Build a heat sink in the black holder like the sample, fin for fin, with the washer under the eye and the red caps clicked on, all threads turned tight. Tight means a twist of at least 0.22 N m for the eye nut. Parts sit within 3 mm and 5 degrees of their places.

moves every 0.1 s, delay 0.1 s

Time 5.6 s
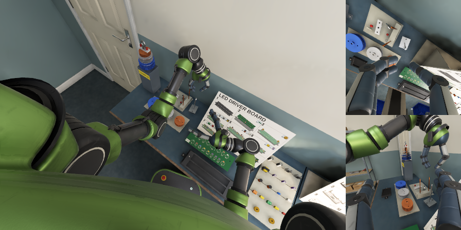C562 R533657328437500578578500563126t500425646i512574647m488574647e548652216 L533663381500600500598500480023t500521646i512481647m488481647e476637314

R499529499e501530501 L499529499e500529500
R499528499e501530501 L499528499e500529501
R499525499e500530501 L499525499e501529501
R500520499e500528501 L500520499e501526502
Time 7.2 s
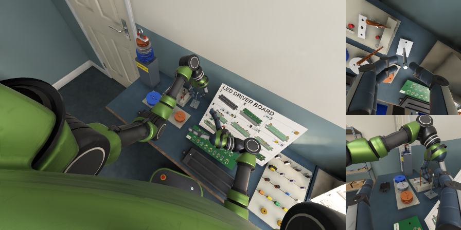C562 R533655328437500578578500563126t500425646i512574647m488574647e548652216 L534678381500600499596500473023t500521646i512481647m488481647e475638312

L499522499
hold
hold
hold
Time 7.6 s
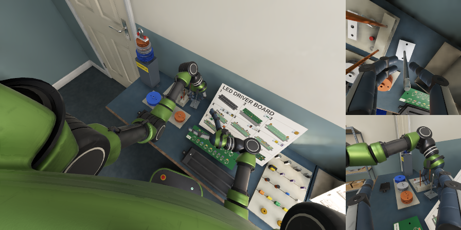C562 R533655328437500578578500563126t500425646i512574647m488574647e549652216 L533687381500600500596500473023t500521646i512481647m488481647e475639311

hold
hold
L501499500
L502499501
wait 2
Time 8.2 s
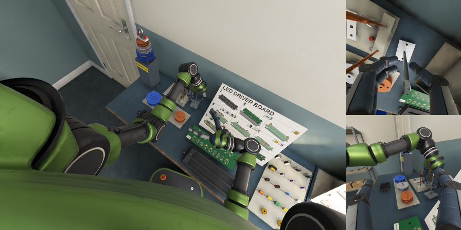C562 R533655328437500578578500563126t500425646i512574647m488574647e549652216 L534688382500600500596500473023t500521646i512481647m488481647e475639311

hold
hold
Lt500491500i500507501
Li500509499
Lt500490500i500510498
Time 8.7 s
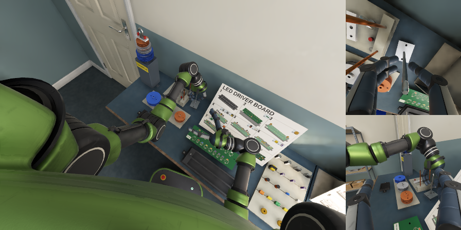C562 R533655328437500578578500563126t500425646i512574647m488574647e549652216 L534688382500600500596500473018t500517646i512483647m488481647e475638311

Li500511497
hold
Lt500495499
Lt500494498i500508498
Lt500492497i500510496
Lt500492496i500512495
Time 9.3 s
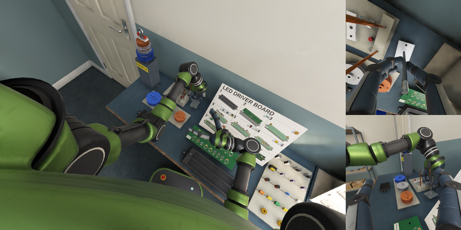C562 R533655328437500578578500563126t500425646i512574647m488574647e548652216 L534688382500600500596500473006t500510646i512493646m488481647e475638311

Lt500491496i500513494
Lt500491495
Lt500490495
hold
hold
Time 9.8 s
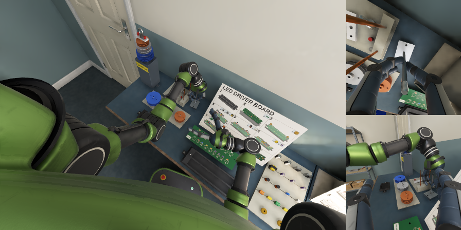C562 R533655328437500578578500563126t500425646i512574647m488574647e549652216 L534688382500600500596500473005t500509645i512493646m488481647e475638311

L494487496501499500500
L487475492501496500500
L477465482500490500500
L468461473500484500500
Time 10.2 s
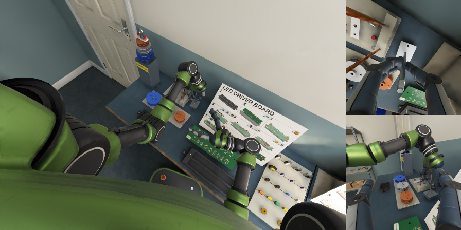C563 R533655328437500578578500563126t500425646i512574647m488574647e548652216 L532684381500600501597500475005t500509645i512493646m488481647e474639310

L461463466500479500500
L458467465500476500500
L456474468500475500500
L454481472499474500500
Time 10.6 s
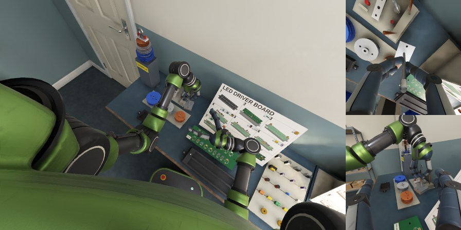C562 R533655328437500578578500563126t500425646i512574647m488574647e549652216 L521673372500600501600500496005t500509645i512493646m488481647e468645301

L452489477499474500500
L451495481499474500500
L450500485500475500500
L449504487500475500500
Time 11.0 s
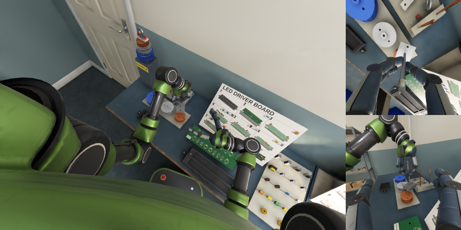C562 R533655328437500578578500563126t500425646i512574647m488574647e549652216 L507670365501600500597499523005t500509645i512493646m488481647e460650289

L449507489500475500500
L448508490500474501500
L448509491500474501500
L448509491500474501500
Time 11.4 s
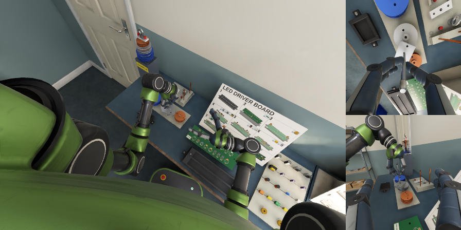C562 R533655328437500578578500563126t500425646i512574647m488574647e549652216 L491672362501600500587499548005t500509645i512493646m488481647e454653279

L449510492500475500500
L448510491500475500500
L448509491500475500500
L448509491500475501500
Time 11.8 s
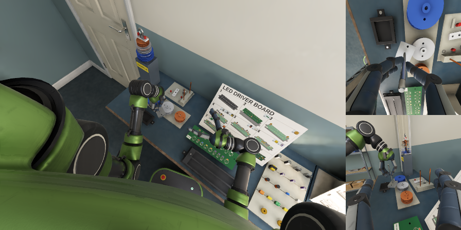C562 R533655328437500578578500563126t500425646i512574647m488574647e549652216 L475675359501600500571499570005t500509645i512493646m488481647e451653269

L449509491500475501500
L452510492500476501500
L459511493500479501500
L469511494500484501500
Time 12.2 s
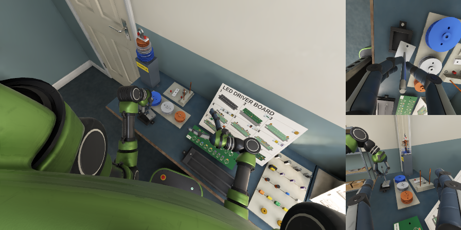C562 R533655328437500578578500563126t500425646i512574647m488574647e549652216 L460679357501600500551500586005t500509645i512493646m488481647e451653262

L480509496
hold
hold
hold
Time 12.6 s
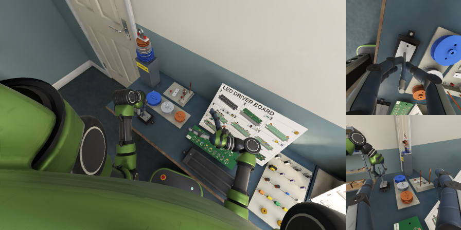C562 R533655328437500578578500563126t500425646i512574647m488574647e549652216 L454682356500600500541500591005t500509645i512493646m488481647e451653258

hold
L502499501500497502500
L504498502499495503500
L505498503499494504500
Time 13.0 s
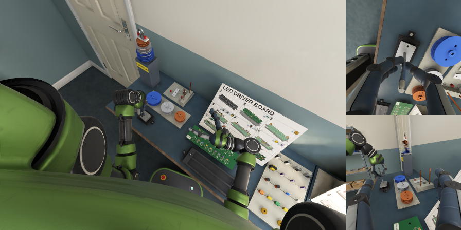C562 R533655328437500578578500563126t500425646i512574647m488574647e549652216 L454682356499600500540501592005t500509645i512493646m488481647e451653258

L505498503499495504500
hold
L502499501500498502500
hold
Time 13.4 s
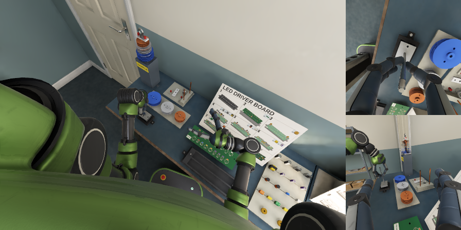C562 R533655328437500578578500563126t500425646i512574647m488574647e549652216 L455682357496600498535503594005t500509645i512493646m488481647e451653260

hold
hold
hold
L499500499500500501500
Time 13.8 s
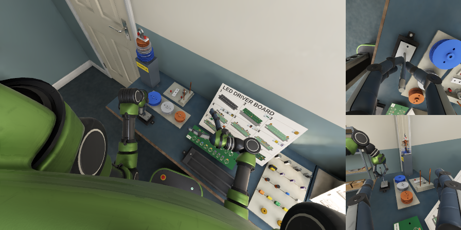C562 R533655328437500578578500563126t500425646i512574647m488574647e549652216 L455682357495600498535503594005t500509645i512493646m488481647e451653260

L499501499500500502500
L499502498
L500503498
L500504498
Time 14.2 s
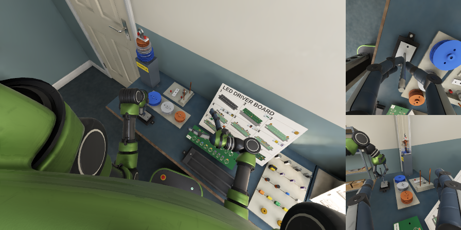C562 R533655328437500578578500563126t500425646i512574647m488574647e549652216 L455682357494600498535504594005t500509645i512493646m488481647e451653260

L500505499
L500506499
L500506499
hold
